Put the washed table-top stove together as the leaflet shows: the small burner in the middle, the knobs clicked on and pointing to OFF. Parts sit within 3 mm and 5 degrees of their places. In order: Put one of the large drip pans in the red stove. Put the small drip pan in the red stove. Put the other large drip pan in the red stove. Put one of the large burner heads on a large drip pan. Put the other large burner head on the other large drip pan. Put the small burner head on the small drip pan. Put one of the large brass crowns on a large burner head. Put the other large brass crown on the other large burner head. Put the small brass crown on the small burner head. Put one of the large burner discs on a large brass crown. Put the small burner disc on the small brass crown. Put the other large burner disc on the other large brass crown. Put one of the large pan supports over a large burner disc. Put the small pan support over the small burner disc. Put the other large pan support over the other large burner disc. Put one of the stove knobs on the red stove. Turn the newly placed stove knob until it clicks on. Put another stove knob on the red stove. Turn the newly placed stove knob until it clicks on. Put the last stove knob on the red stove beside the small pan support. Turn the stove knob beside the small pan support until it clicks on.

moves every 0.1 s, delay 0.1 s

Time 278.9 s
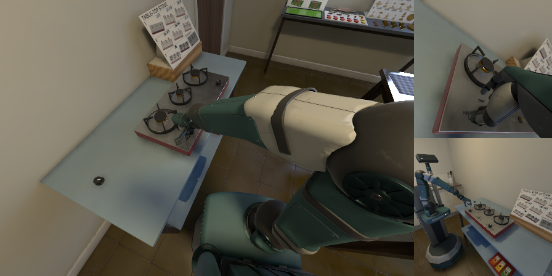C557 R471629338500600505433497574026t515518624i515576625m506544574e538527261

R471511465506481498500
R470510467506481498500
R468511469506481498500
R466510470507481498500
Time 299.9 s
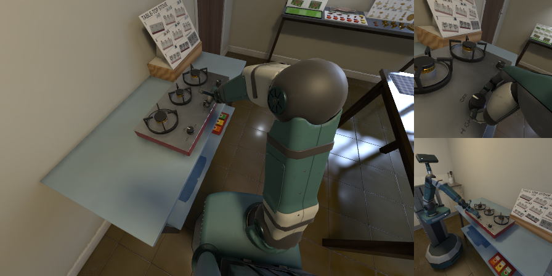C557 R499637394456589513528500596022t515522624i516572626m506545563e534536292

R500499500t500499500m500500506
R499497500500498498500m500500506
R499494501499495495500m500499505
R499493501499493493500m500499504
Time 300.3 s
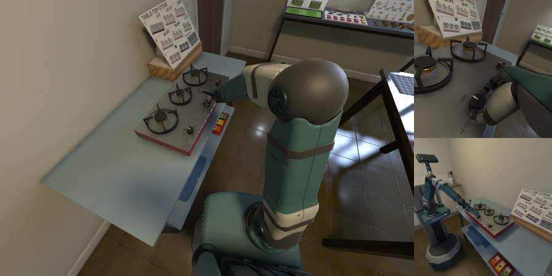C557 R498636394458590512526500597022t515521624i516573626m506544571e534536292

R499493501499493493500m500500502
R499493500499493493500m500500501
R499493501499493494500
R499493501499493494500
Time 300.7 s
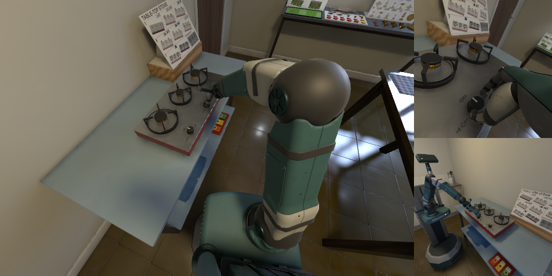C557 R498633394466594506516499599022t515521624i516573626m506544574e534536291

R499494500499493494500
R499495498499492494500
R500498496499492494500
R500499495500492494500
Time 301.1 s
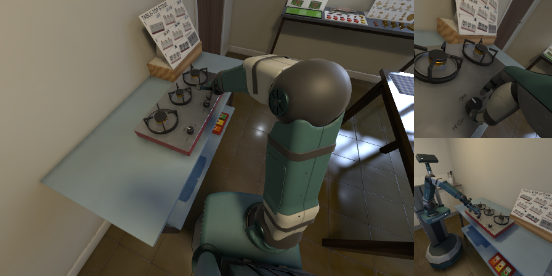C557 R498631393474597502506500600022t515521624i516573626m506544574e534536291

R500499495501492494500
R500499494501492494500
R500499494500493494500
R500499494500493494500
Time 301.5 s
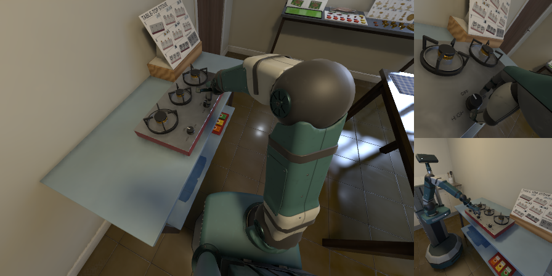C557 R499631391483598500494499600022t515521624i516573626m506544574e534535289

R500500495500492494500
R500500495500492494500
R500500495500493495500
R500502495500494496500
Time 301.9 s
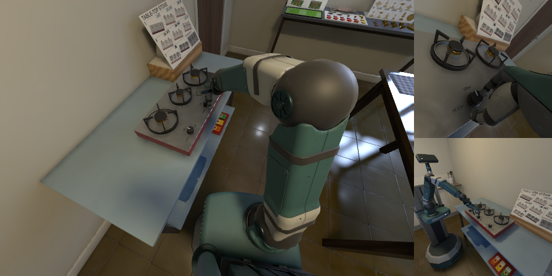C557 R499631389491600499483500599022t515521624i516573626m506544574e534535288

R500505496500496497500
R499508498
R500508500
R500508500
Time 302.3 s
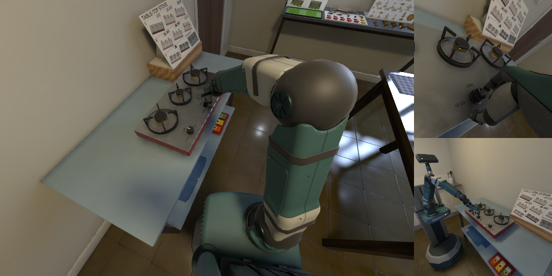C557 R499632388494600499479500598022t515521624i516573625m506544574e534535289

R500510500i499501500
R500511499
hold
R501507499i499503501
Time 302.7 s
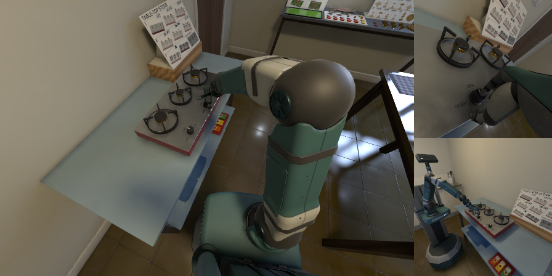C557 R499633388494600501479498598022t515521624i515572625m506544574e534535289

R501504500
R500498503i500503501
R499494507
R498497515
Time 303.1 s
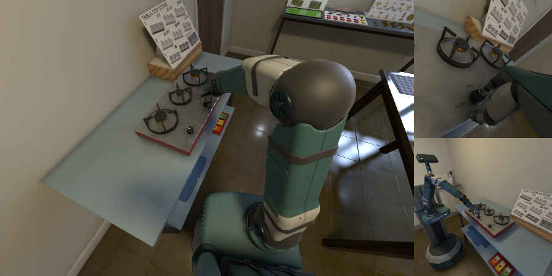C557 R499632388494600499479500598023t515521624i515574626m506544574e534535289

R497503518i500499500
R497511513
R499515505
R500511500
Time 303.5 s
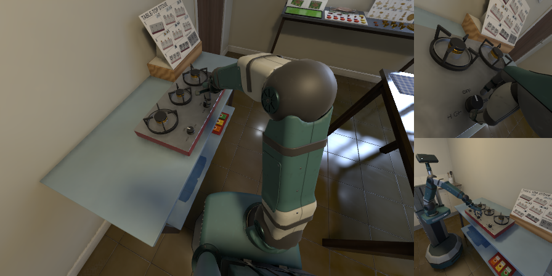C557 R498635394495600498479501598023t515521624i515574626m506544574e532537294

hold
hold
Rt501504500i500493499
hold
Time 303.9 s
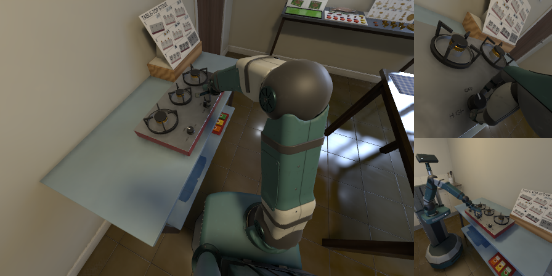C557 R498637394495600498479500598023t515521624i515574626m506544574e532538295

Rt500504500i500494500
Rt500504500i500501500
Ri500501500
Rt500501500i500496499
Rt500504499i501491499m500500499
Rt501508498i502488498m500500497
Rt501510498
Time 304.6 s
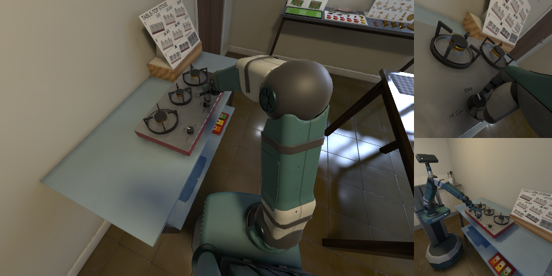C557 R498637394495600499479500598015t515526624i515568625m506544573e532538295

R500498500i501489497m500500497
R500497500m500500497
Rm500500497
Rt500510497m500500497
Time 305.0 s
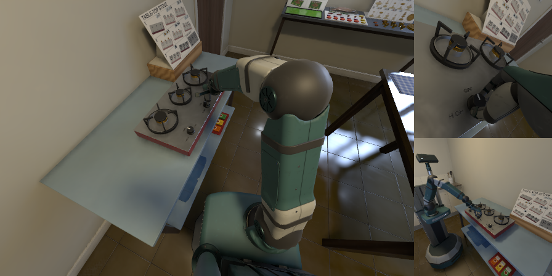C557 R498636394495600498479500598015t515526624i515568625m506544569e532538295

hold
Rm500500497
R500500500
Rm500500497
hold
